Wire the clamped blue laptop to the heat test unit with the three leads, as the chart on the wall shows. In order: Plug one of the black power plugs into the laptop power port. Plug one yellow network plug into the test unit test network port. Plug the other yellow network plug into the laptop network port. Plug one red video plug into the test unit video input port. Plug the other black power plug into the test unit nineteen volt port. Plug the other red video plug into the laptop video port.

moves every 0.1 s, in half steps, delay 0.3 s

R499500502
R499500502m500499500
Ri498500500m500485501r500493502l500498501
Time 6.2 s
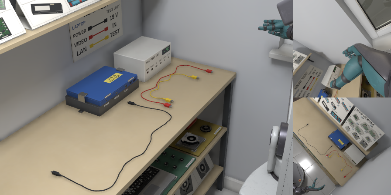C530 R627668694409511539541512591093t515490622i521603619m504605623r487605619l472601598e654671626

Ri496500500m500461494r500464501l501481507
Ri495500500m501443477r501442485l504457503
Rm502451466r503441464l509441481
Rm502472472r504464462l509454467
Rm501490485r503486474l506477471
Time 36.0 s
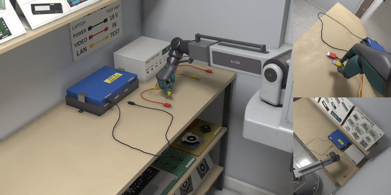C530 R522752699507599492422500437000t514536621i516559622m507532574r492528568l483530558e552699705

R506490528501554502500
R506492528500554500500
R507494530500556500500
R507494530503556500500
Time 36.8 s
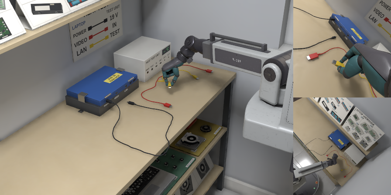C530 R524747710498599489401500516000t514536621i516559622m507532571r492528565l483531557e567694696

R506500528502556499500
R508500527502554499500
R506500528502556499500
R506502528502556499500
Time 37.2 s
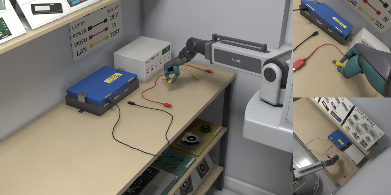C530 R526747717494599490416500554000t514536621i516560622m507533570r492529564l483531557e569693691

R506502528502556499500
R508502527502554499500
R508504527502554499500t508535479
R509506528500556497500
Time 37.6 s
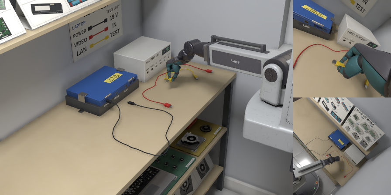C530 R527747723491599494446500584000t514536621i516560622m507533570r492529564l483531557e567693686

R508506527500556497500
R508506527500556497500
R509506526500556497500
R508506524502554499500
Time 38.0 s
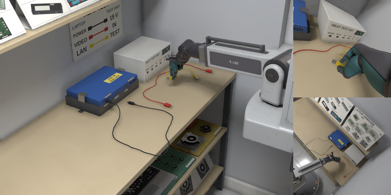C530 R529747728489599498484501599000t515536621i516560622m507533570r492529564l483531557e561694685

R508508524500552497500
R507508522500548497500
R506506518499542498500
R505506516500534500500
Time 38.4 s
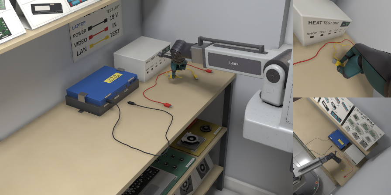C530 R531749734489599503525500597000t516536621i516560622m507533570r492529564l483531557e552695687

R506506518500522500500
R506508521499510498500
R504506515
hold
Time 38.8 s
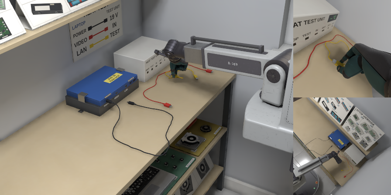C530 R533750738490599506551500586000t516536621i516560622m507533570r492529564l483531557e545696692

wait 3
R498500501
hold
hold
R476500515500502500500
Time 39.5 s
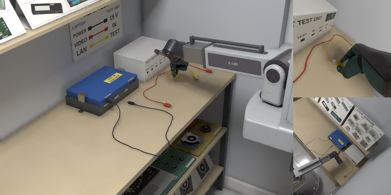C530 R534751740491599505553500585000t516536621i516560622m507533570r492529564l483531557e544697695

R454500529
R440500540
R438500544
R443500541
R451500535
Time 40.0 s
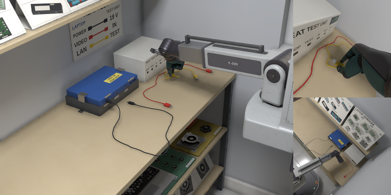C530 R527751744491599505554500584000t516536621i516560622m507533570r492529564l483531557e539697698

R464500525
R476500518
R487500510
hold
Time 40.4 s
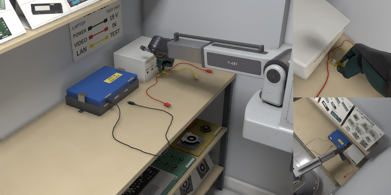C530 R516751752491599505554500584000t516536621i516560622m507533570r492529564l483531557e527697706

hold
hold
R489500508
R479500516
R479500516
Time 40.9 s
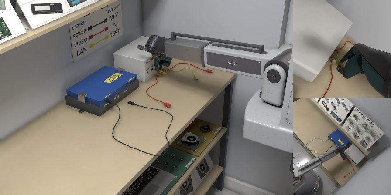C530 R513751754491599505554500584000t516536621i516560622m507533570r492529564l483531557e524698709

R484500512
hold
R497500502
hold
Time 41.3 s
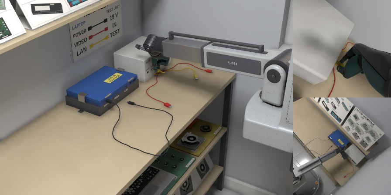C530 R510751756491599505554500584000t516537621i516560622m507533570r492529564l483531557e521698711

hold
R497500502
R492502503
R491502504
R491502504
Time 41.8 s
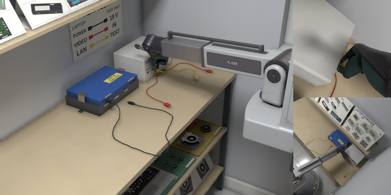C530 R509751757491599505554500584000t516537621i516560622m507533570r492529564l483531557e520698712

R491502504
hold
hold
R492500503
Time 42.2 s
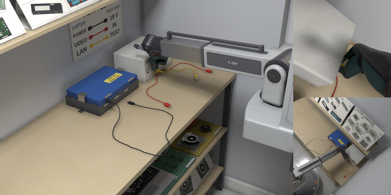C530 R508751757491599505554500584000t515537621i516560622m507533570r492529564l483531557e519698712

R491500504
hold
R492502503
hold
hold
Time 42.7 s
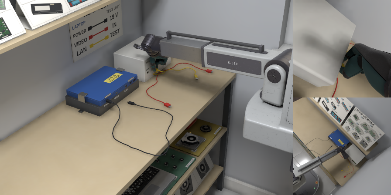C530 R508751757491599505554500584000t515537621i516560622m507533570r492529564l483531557e518698713

R492504503506500508500
R494508502514500522500
R493510500515500524500t510534480i508463482
R490506503
R485502506498498497500
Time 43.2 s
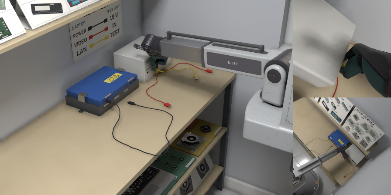C530 R508751757490599507555500584000t514537621i516560622m507533570r492529564l483531557e519698712

R483498508487498482500
R483494508481500472500t507534480i508463481
R483492508479500468500
R486494505484498475500
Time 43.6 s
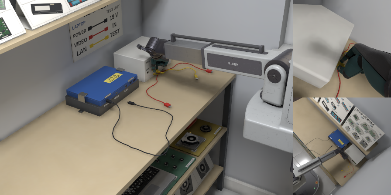C530 R508751758482598512555500584000t514537621i516560622m507533570r492529564l483531557e522700710

R490496503492498489500
R491498502502500503500
R496502501510500517500
R496502501512500519500
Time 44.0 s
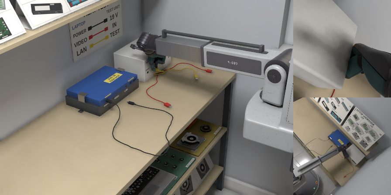C530 R508751758502600499555500584000t513537621i516560622m507533570r492529564l483531557e513697716

hold
hold
R491502502
hold
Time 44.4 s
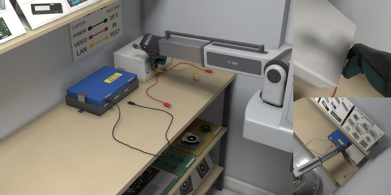C530 R508751758492600505554500584000t513537621i516560622m507533570r492529564l483531557e517698713

R493502500503500508500
R493506500509498516500
R492508503513498520500
R492508503514500522500
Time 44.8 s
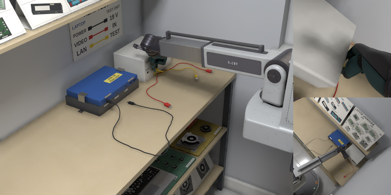C530 R508751758492600505555500584000t513537621i516560622m507533570r492529564l483531557e517698713

R491508502510500517500
R490506503
R489504506499498498500
R488502507492498489500
